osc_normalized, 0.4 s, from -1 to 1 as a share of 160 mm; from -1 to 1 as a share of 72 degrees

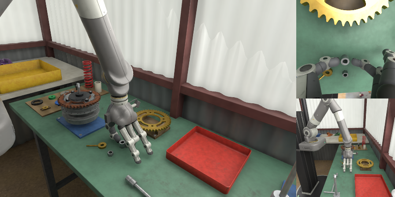R 479 -84 755, 1 -8 -100, 12 -99 8, 31, tips 0 -29 157, 30 112 167, 0 26 160, -30 111 167. Base. Camera 140 -581 1243, 61 66 -44, 75 -66 5

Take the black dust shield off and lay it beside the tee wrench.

[-0.007, 0.053, 0.388, 0.009, 0.003, -0.042, 0.54, 0.000, -0.005, 0.007, 0.000, 0.032, -0.026, 0.000, 0.010, -0.002, 0.000, 0.044, -0.043, 0.000, 0.000, 0.000]
